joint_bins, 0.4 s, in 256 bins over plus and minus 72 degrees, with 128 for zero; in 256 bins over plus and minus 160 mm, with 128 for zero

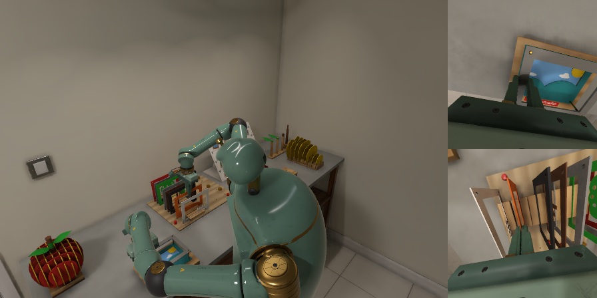R joints 37 115 -48 121 -101 74 -45, 311 -508 140, 2 -2 -100, 61 -79 2, 0. L joints 90 -11 -90 62 113 -104 53, 487 -116 80, 0 0 -100, -80 -60 0, 17. Torso joints 284. Base. Camera 258 685 952, -10 -89 -44, -99 13 -2

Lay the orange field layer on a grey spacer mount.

130 137 139 128 138 141 118 0 122 127 126 124 121 133 124 0 128 128 128 128
